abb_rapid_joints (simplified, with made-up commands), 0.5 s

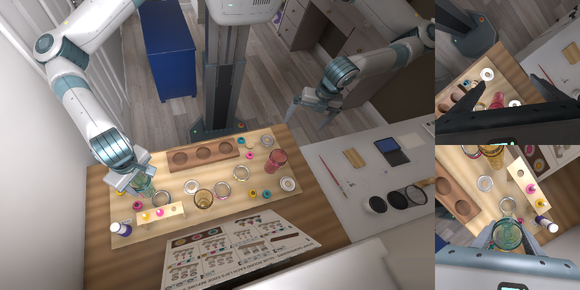R joints 45 57 -54 93 66 -87 -19, 580 -448 988, 1 -1 -100, 75 -66 1, 66. L joints 61 46 -83 126 65 -91 54, 449 198 1020, 0 0 -100, 42 91 0, 128. Torso joints 929. Base. Camera 838 -274 1656, -47 15 -87, 20 98 5
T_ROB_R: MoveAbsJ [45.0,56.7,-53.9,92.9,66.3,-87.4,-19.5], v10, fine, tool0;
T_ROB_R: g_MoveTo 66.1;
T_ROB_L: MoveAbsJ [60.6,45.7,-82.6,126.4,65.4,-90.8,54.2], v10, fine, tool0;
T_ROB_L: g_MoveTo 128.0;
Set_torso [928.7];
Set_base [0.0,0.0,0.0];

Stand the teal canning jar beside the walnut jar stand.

T_ROB_R: MoveAbsJ [44.2,51.6,-59.4,111.3,62.6,-92.4,-23.3], v300, fine, tool0;
T_ROB_R: g_MoveTo 56.2;
Set_base [0.1,0.0,0.0];
